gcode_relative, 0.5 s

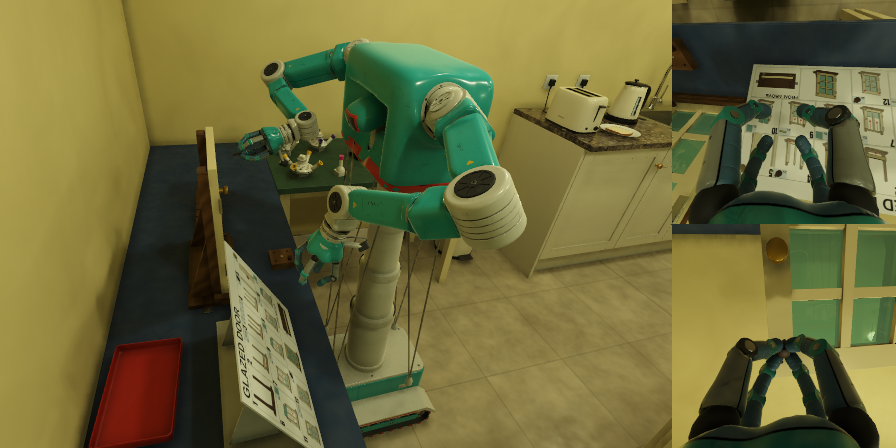R 433 -162 1098, 95 10 -31, 16 69 71, 9, tips 0 -11 123, 11 0 123, 0 11 123, -11 0 123. L 332 298 989, 30 -15 -94, -64 70 -31, 42, tips 0 27 123, 27 0 123, 0 -28 123, -28 0 123. Base. Camera 522 967 1585, -28 -79 -55, -95 29 7

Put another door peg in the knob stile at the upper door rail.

T1 G91 G1 X24.0 Y0.5 Z38.7 A-1.1 B-15.5 C-5.1 S0.0
T2 G91 G1 X0.0 Y0.0 Z0.0 A0.0 B0.0 C0.0 S41.9
